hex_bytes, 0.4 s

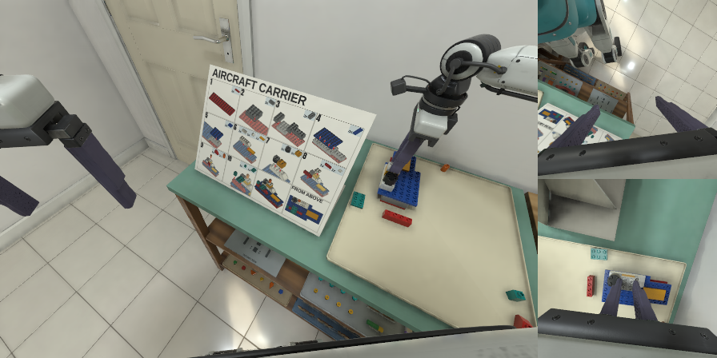R 336 403 388, 0 100 1, 47 0 88, 25. L -273 252 170, 0 100 0, -100 0 -9, 128. Base. Camera 496, 0 77 64, 100 0 0

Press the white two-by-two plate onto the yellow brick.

7FB7FF7A7800800800E58800800800800800800000800800800
